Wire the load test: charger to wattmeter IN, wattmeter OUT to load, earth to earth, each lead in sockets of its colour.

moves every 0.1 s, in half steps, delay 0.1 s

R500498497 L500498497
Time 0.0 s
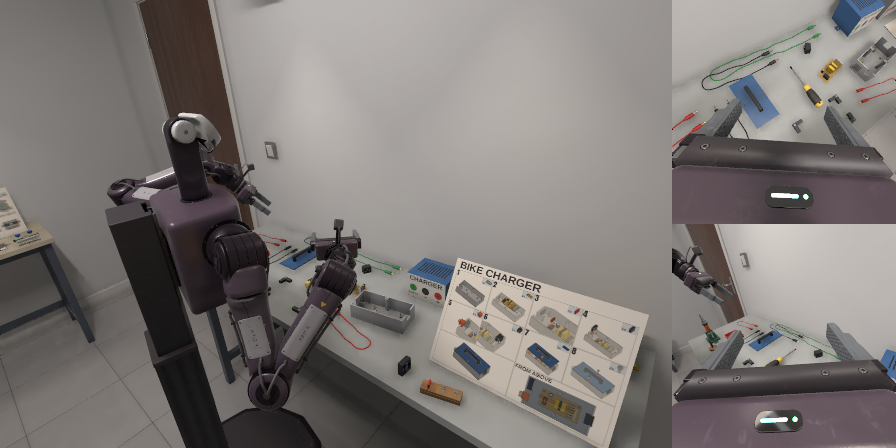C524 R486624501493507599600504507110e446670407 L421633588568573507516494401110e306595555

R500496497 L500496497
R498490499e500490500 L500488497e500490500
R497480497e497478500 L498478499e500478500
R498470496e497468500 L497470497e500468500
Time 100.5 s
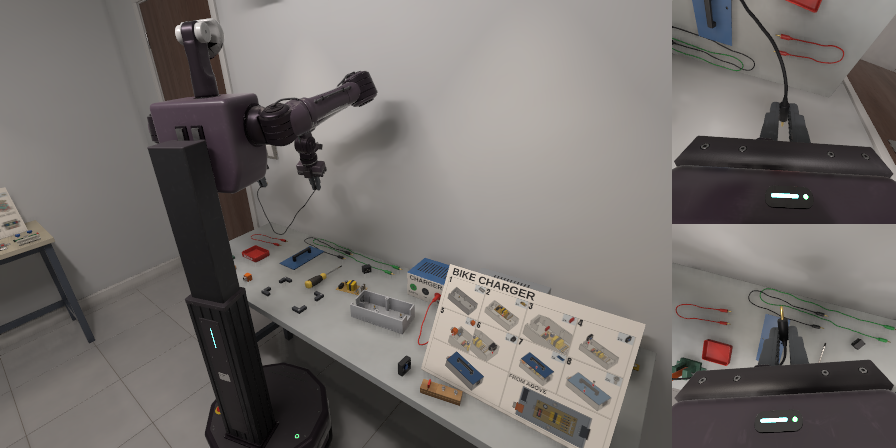C524 R467628623509594532592505461012e515528563 L405628649516594528413500549012e322549637

hold
hold
hold
hold
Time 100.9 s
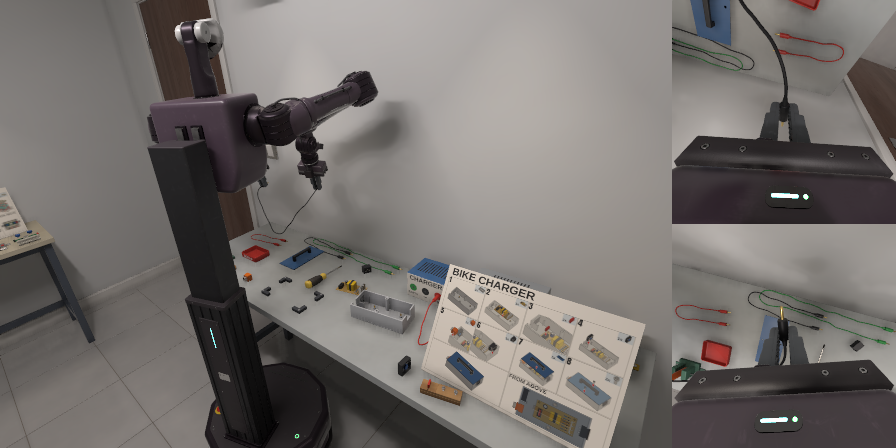C524 R468628623509594533592505461012e516528562 L405628650516594529413500550012e323549637

L498498496
hold
hold
hold
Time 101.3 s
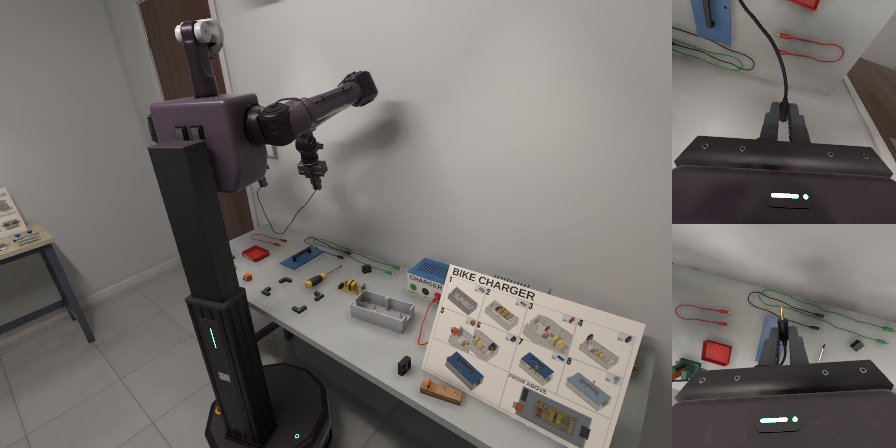C524 R468628623509594533592505461012e516528562 L405628649516594529413500550012e322549637

hold
B499498499
B497493497
B494486494
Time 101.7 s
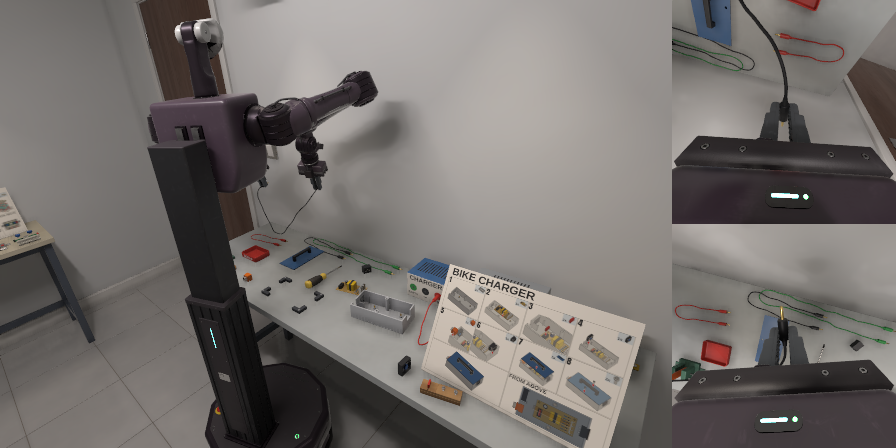C524 R468628622509594533592505461012e516528562 L405628649516594529413500550012e323549637

B491478491
B487470488
R507498492 B484464485
B482458482
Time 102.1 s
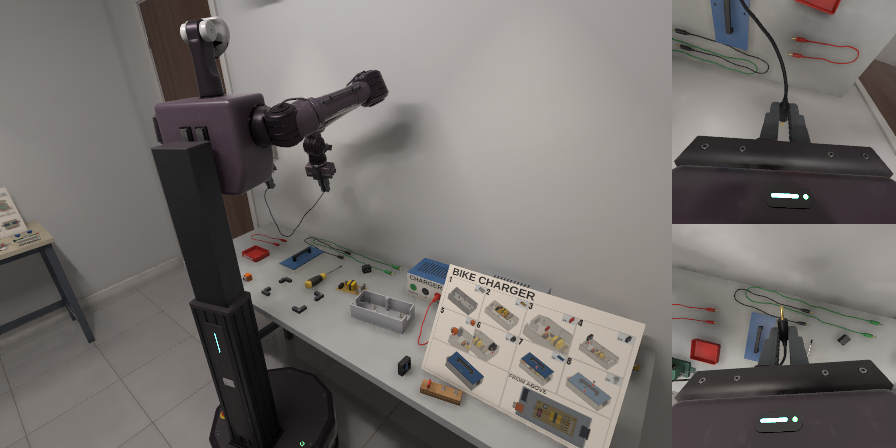C524 R479628612510594532591505458012e524528551 L417628640517594528415500553012e333549632

B480453480
B477449478
B475445477
B474442475
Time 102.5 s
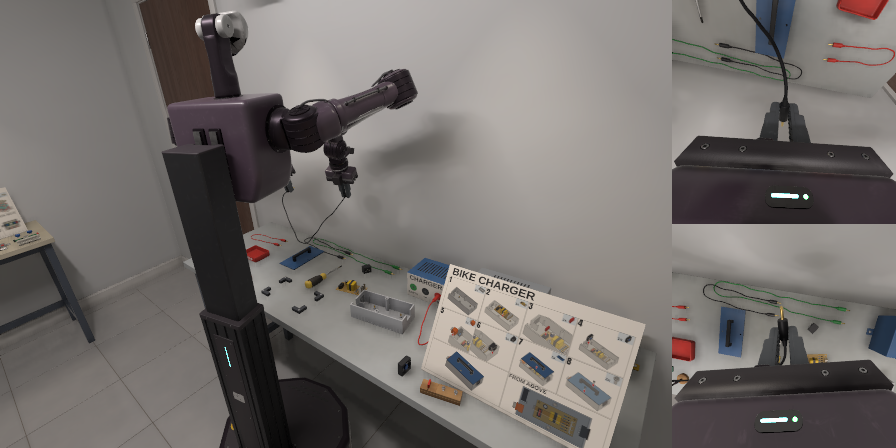C524 R500628588512594532588505453012e540528527 L441628621519594527419500558012e354549619

B473440474
B473439474
B473439474
B473439474
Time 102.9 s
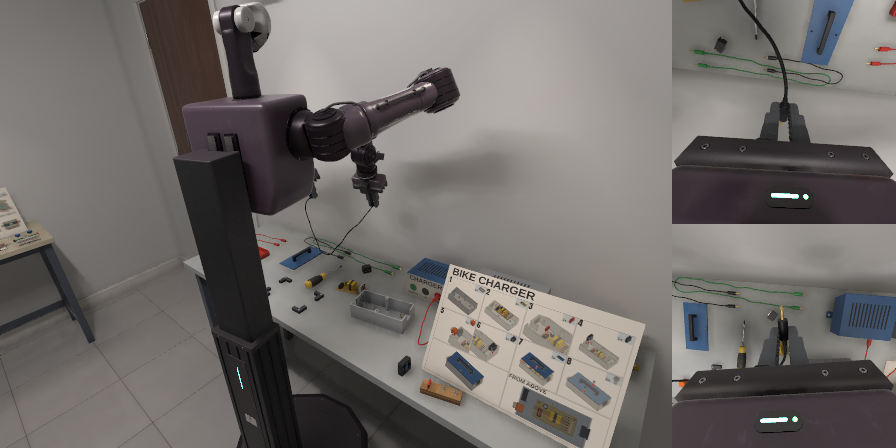C524 R525628557514594531584505446012e559528494 L468628595521594525423500564012e381549600

B474441475
B475444476
B476447477
B478451479
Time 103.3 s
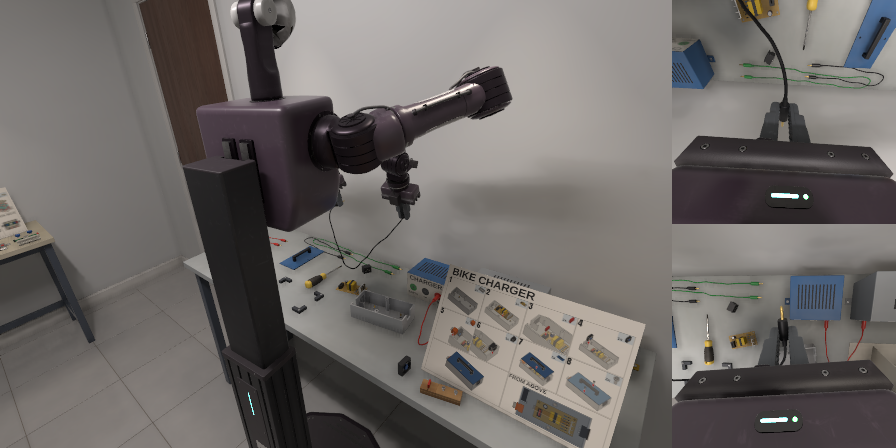C524 R546628526516594530579505439012e575528459 L492628567523594524429499570012e406549579

B480456481
B483461483
B486467486
L495500503498500499500 B489474489
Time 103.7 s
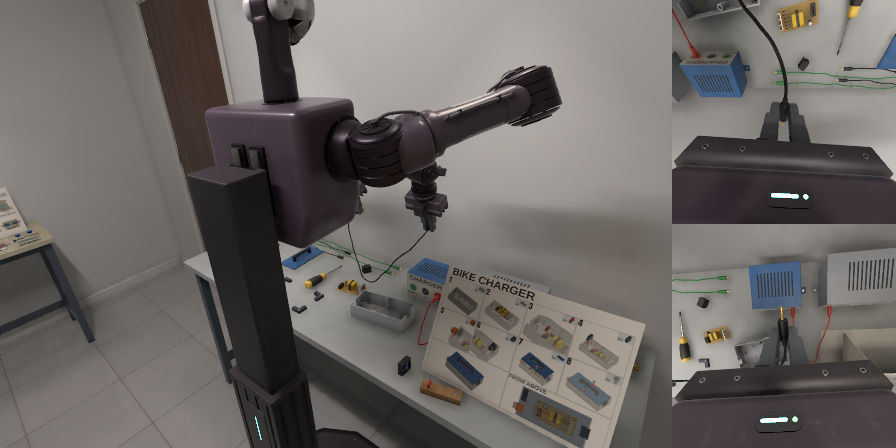C524 R560628502518594529576505435012e585528432 L509628546524594523433499574012e424549562

B492482492
B496489496
hold
hold
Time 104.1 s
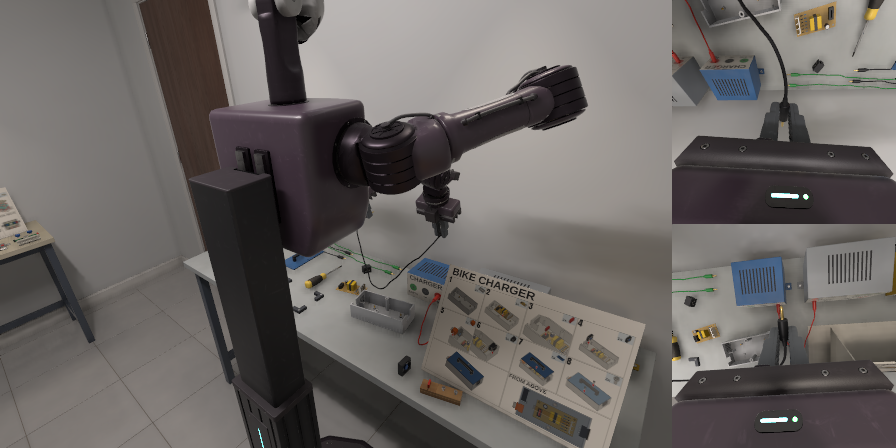C524 R565628493519594528574505433012e590528421 L514628538525594522434500575012e431549554

hold
hold
hold
hold
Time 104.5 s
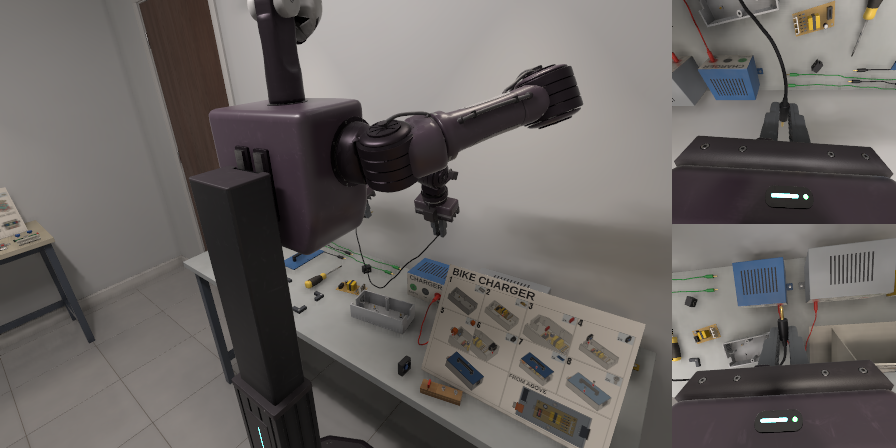C524 R564628494519594528574505433012e590528421 L513628540525594521434500575012e431549555

hold
hold
hold
hold
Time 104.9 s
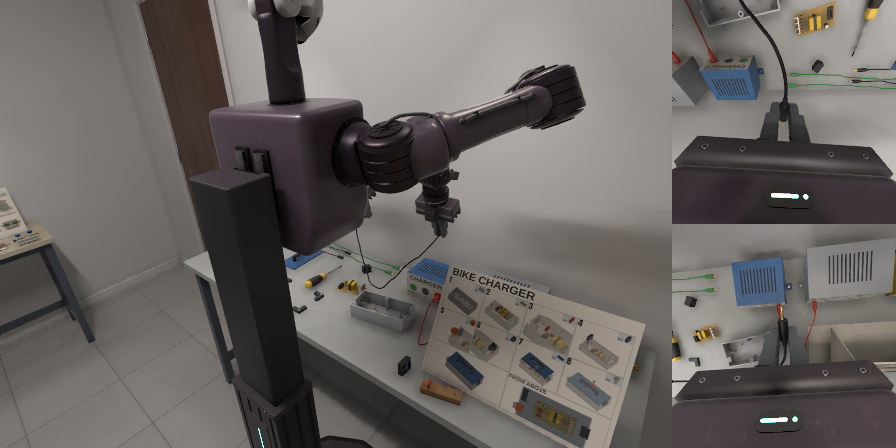C524 R564628493519594528574505433012e590528420 L514628539525594522434500575012e431549555

hold
hold
hold
R518502510498500499500 L520502507500498500500
R540504524 L545504521499494502500
